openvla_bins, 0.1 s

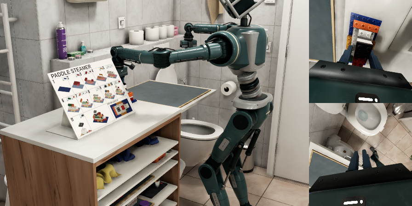R 238 -322 2595, 1 95 30, 96 -9 26, 12. L -197 -76 2034, 0 95 30, -53 26 -81, 47. Base. Camera 1506, 0 -95 -30

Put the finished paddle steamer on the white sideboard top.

128 128 128 128 128 128 29 128 114 124 128 128 128 110 128 128 128
